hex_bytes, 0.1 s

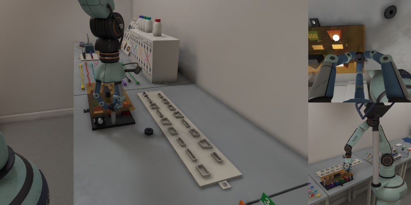R -132 310 621, 0 100 0, -22 0 -98, 24, tips 0 -19 146, 17 10 146, -17 10 146. Base. Camera 393, 1 43 90, 100 -3 0

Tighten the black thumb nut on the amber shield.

800800800800800800EF68007D88148408158207CB826820800800800
